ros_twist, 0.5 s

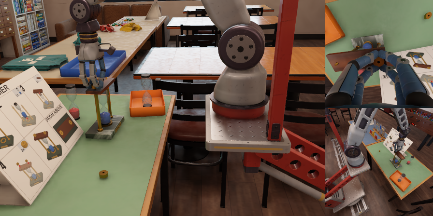R 742 -84 986, 0 0 -100, 17 99 0, 0, tips 19 -7 147, 18 5 147, -18 7 147, -18 -6 147. Base. Camera 369 938 1337, 12 -91 -39, -99 -12 -3

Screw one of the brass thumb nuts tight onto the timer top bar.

twist: {linear: {x: 0.000, y: 0.002, z: -0.001}, angular: {x: 0.00, y: 0.00, z: -2.25}}
gripper: {position: 0.000}
thumb: {thumb_x: 0.000, thumb_y: 0.000, thumb_z: 0.000}
index: {index_x: 0.000, index_y: 0.000, index_z: 0.000}
middle: {middle_x: 0.000, middle_y: 0.000, middle_z: 0.000}
ring: {ring_x: 0.000, ring_y: 0.000, ring_z: 0.000}
cmd_vel: {linear: {x: 0.000, y: 0.000}, angular: {z: 0.000}}
